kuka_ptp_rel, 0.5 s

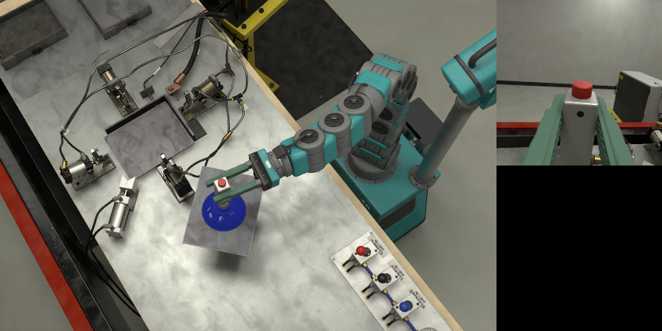R joints -25 -2 3 20 -80 12 -113, 641 47 1144, 99 -16 3, -16 -99 1, 30. Torso joints 196. Camera 802 503 2370, -19 -35 -92, -83 56 -4

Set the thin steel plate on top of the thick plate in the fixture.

PTP_REL {A1 1.35, A2 1.03, A3 1.69, A4 -2.87, A5 1.15, A6 4.15, A7 -9.44}
GRIP(0.0)
